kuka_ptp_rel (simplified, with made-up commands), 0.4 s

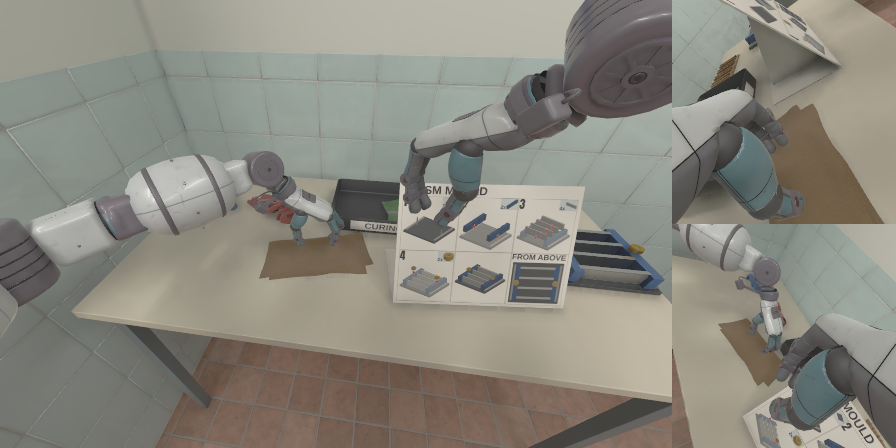R joints 145 59 -102 133 88 -60 39, 554 -106 342, 0 0 -100, 78 63 0, 24, tips 21 35 154, 30 80 155, 6 80 155. L joints 94 45 -75 93 96 -59 -39, 749 116 70, 2 1 -100, -21 98 0, 66, tips 21 -14 153, 30 -101 154, 5 -101 155. Torso joints 460. Base. Head 6 40. Camera 210 8 588, 76 7 -64, 10 -100 0

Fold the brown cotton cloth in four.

R: GRIP(24.5)
L: PTP_REL {A1 -1.58, A2 -0.94, A3 -0.01, A4 -2.31, A5 0.24, A6 0.37, A7 -1.07}
L: GRIP(66.2)
